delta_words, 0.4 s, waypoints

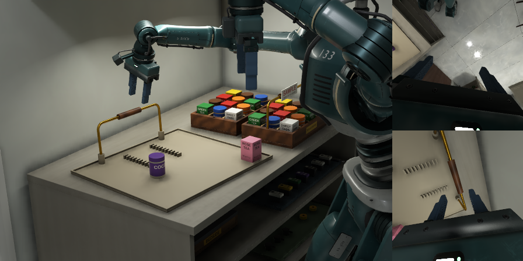R -197 590 1936, -17 97 18, -68 -25 69, 52. L 87 340 1229, 0 100 0, 7 0 -100, 110. Base. Camera 776, -1 35 94, 100 3 0

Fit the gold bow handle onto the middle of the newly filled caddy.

R left 23 down 12 near 15 ccw 3 L right 0
